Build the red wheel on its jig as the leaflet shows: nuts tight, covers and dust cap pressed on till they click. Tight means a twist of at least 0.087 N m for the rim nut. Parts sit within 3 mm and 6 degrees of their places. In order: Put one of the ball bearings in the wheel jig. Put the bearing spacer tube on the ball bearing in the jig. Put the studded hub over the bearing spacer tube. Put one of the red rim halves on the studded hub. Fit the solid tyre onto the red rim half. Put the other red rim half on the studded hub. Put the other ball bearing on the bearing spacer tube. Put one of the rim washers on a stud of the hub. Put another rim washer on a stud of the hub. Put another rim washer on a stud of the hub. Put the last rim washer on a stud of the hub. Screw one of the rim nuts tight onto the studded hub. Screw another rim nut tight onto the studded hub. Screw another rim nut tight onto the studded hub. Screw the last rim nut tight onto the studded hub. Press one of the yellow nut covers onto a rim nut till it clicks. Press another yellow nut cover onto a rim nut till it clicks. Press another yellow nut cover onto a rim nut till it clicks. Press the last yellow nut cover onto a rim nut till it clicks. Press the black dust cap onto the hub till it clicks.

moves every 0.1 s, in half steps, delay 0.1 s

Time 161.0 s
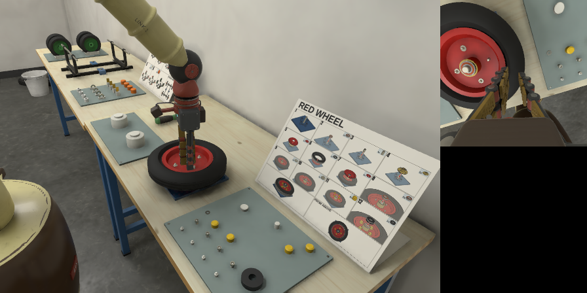C532 R480624432500600501532501405020e412484394

R513498477498462499500
R511498476500462500500
R513500477500464500500
R513500477501464498500
R512500479501462498500
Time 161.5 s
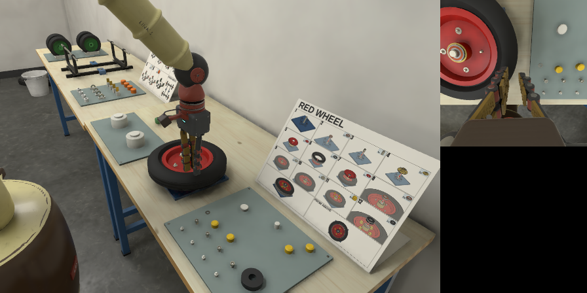C532 R484625427500600500562500422020e414485393

R512498479500462500500
R511500481500462500500
R511502481500462500500
R509502482498462499500
R509502482498462499500
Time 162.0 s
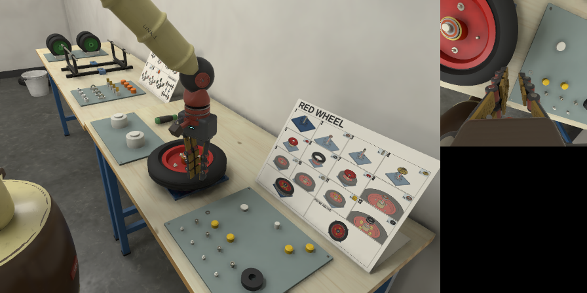C532 R488626422500600501586500448020e416486391

R506506483500462500500
R506510483500464500500
R509522482501472498500
R511536481501482498500
R510554484
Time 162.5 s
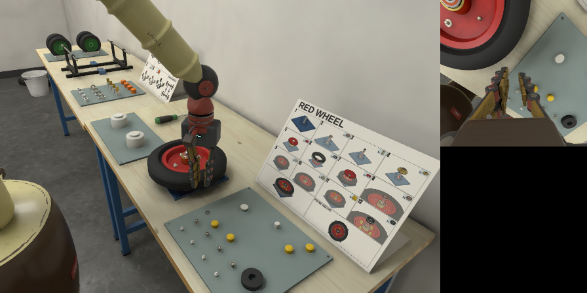C532 R490630418501600501597500477020e419487390

R505562491500498500500
R499556496
R497542497
R497522497
hold
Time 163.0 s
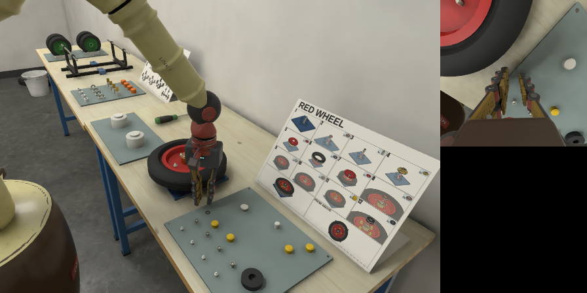C532 R492645417500600500598500479020e428495392

hold
hold
R501506498
R501514498
R499516497
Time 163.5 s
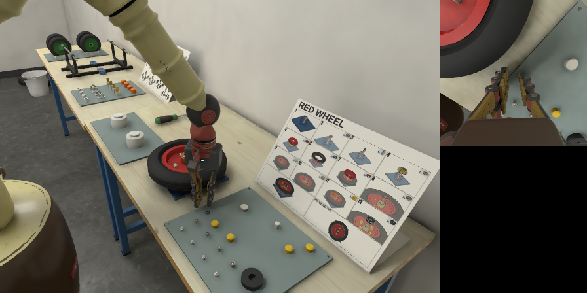C532 R492646416500600500598500479020e429495392

R499510497
R497504497
R498498495
R495498485
R492498476
